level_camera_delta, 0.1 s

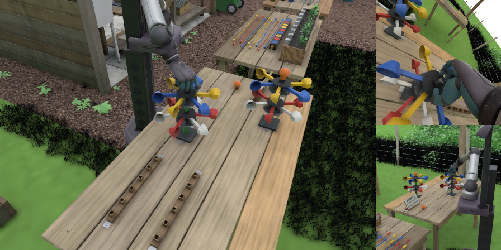R 8 581 863, 1 100 -3, 80 -3 -60, 22, tips 17 20 107, 17 73 108, 7 42 71, -10 41 62, -21 39 57. Base. Camera 827, 1 66 75, 100 -2 0

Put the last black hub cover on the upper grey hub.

R495490495500500500503t500498500i499501500m499501504r500500502l500500502
